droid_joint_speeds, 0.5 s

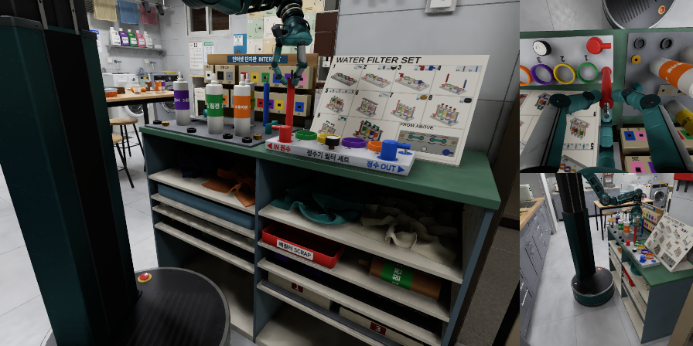R joints -45 22 80 -41 -110 -86, 417 241 950, 0 1 -100, -48 87 1, 18, tips 0 -17 151, 15 9 151, -15 9 151. Torso joints 824. Base. Camera 384 -621 983, -6 94 -35, 100 7 2

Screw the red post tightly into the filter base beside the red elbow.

[0.06, -0.40, 0.61, 0.38, 1.07, -1.75, 0.84, 0.000, -0.009, 0.003, 0.009, 0.005, 0.004, 0.002, 0.001, 0.003, 0.000, 0.000, 0.000, 0.000]
